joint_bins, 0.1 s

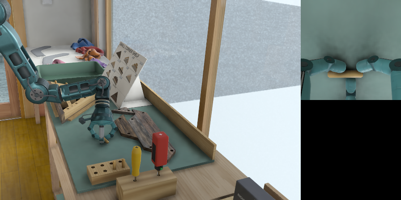R joints 13 16 85 -41 -103 -92, 436 -155 10, 0 0 -100, 34 94 0, 22, tips 0 -19 136, 17 10 136, -17 10 136. Torso joints 728. Base. Camera 99 -1331 725, 39 83 -39, 91 -41 4

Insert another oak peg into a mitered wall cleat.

128 128 128 128 128 128 25 128 129 128 127 128 128 129 128 128 128 128 128 128
